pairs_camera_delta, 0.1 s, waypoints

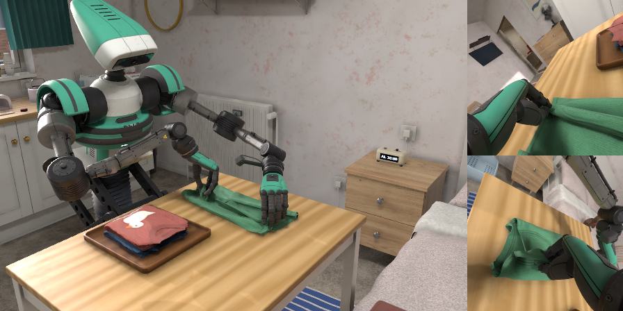R -94 113 1360, -6 99 16, 94 0 35, 0, tips 16 41 125, 22 54 127, 3 49 126, -13 47 121, -28 50 110. L 94 182 1202, -3 100 -5, 6 5 100, 0, tips 11 -45 122, 22 -51 126, 4 -51 127, -13 -47 122, -28 -49 109. Base. Camera 604, -2 -94 -33

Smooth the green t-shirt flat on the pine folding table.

R: position x=+1 y=+0 z=+2 rotation rx=+0.5 ry=+0.0 rz=-0.3 thumb thumb_x=+6 thumb_y=+43 thumb_z=-26 index index_x=-3 index_y=-27 index_z=-13 middle middle_x=+2 middle_y=-14 middle_z=-8 ring ring_x=+0 ring_y=+0 ring_z=+0 little little_x=+0 little_y=+0 little_z=+0 | L: position x=+1 y=+2 z=+0 rotation rx=-0.1 ry=+0.0 rz=-0.1 thumb thumb_x=+10 thumb_y=-35 thumb_z=-22 index index_x=-3 index_y=+25 index_z=-13 middle middle_x=+2 middle_y=+14 middle_z=-9 ring ring_x=+0 ring_y=+0 ring_z=+0 little little_x=+1 little_y=+0 little_z=+0 | base forward=-1 left=+1 turn_left=+0.0
